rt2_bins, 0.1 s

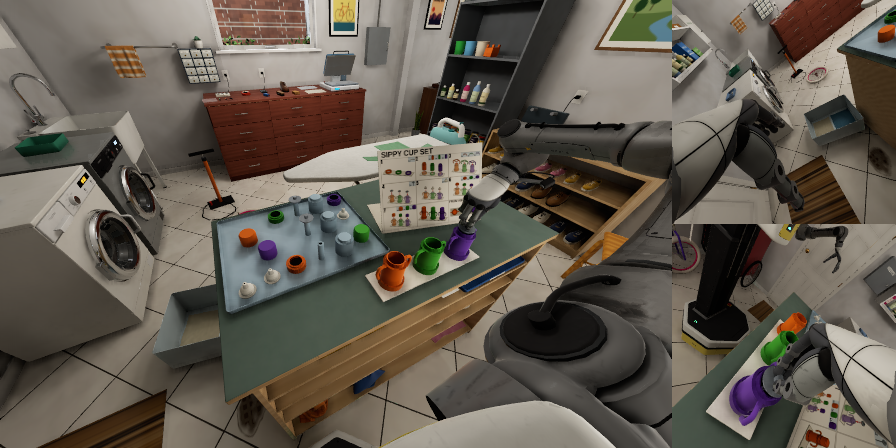R 410 -639 139, 8 5 -100, -4 100 4, 4, tips 16 37 134, 25 58 135, 6 56 135, -11 46 60. L 425 523 251, 0 0 -100, -100 0 0, 104, tips 9 10 133, 25 -112 135, 6 -113 135, -11 -113 131. Base. Head -27 40. Camera 128 -39 578, 68 -35 -65, -45 -89 0

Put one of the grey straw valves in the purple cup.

0 128 128 126 128 128 128 255 127 128 128 128 128 128 128 128 128 128 128 128 128 128 128 128 128 128 0 128 128 128 128 128 128 128 128 128 128 128 128 128 128 128 128 128
